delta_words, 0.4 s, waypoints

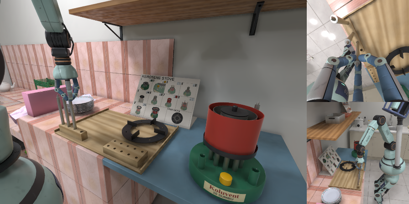R -381 197 635, 0 100 1, 100 0 8, 7, tips 0 -13 145, 9 5 144, -10 7 145. Base. Camera 406, 0 32 95, 100 -1 0

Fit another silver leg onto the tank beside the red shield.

R right 20 up 76 near 14 cw 5 open 2t500520488i478488484m522483483 B500500500
